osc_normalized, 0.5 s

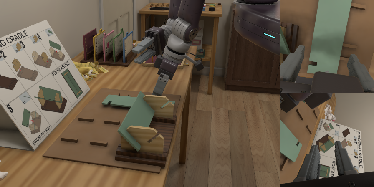R 417 -262 170, 74 62 -27, 18 21 96, 30. L 362 -185 68, 32 -11 -94, -38 -93 -2, 86. Base. Camera 567 754 487, -14 -90 -41, -99 15 0

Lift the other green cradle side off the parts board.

[0.001, 0.002, 0.000, 0.000, 0.000, 0.000, 0.35, 0.004, -0.003, -0.002, 0.002, 0.003, -0.018, -0.84, 0.000, 0.000, 0.000]
